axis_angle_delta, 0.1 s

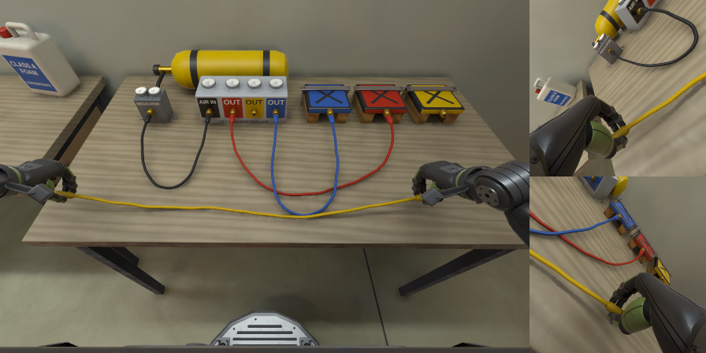R 421 -397 906, 2 -19 -98, 99 12 0, 11, tips 15 32 124, 24 58 125, 7 58 126, -9 40 58, -21 40 53. L 427 502 906, 2 18 -98, -100 10 -1, 12, tips 15 -31 124, 23 -58 126, 5 -58 125, -10 -40 59, -21 -40 54. Base. Head 0 53. Camera 95 1 1417, 60 0 -80, 0 -100 0

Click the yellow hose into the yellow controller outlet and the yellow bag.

right position: 0.1 0.3 3.8; rotation: -0.66 -0.11 0.74 9.4; gripper: 0.0; thumb: 0.2 2.1 -0.7; index: -0.2 -0.9 -0.4; middle: -0.1 -1.1 -0.5; ring: -0.1 0.1 -0.1; little: 0.0 0.1 -0.1
left position: 0.2 -1.4 3.8; rotation: 0.68 -0.11 -0.72 9.1; gripper: 0.0; thumb: 0.2 -2.0 -0.7; index: -0.1 0.9 -0.3; middle: 0.0 0.9 -0.4; ring: 0.0 -0.1 -0.1; little: 0.0 -0.1 -0.1
base: 0.0 0.0 0.0
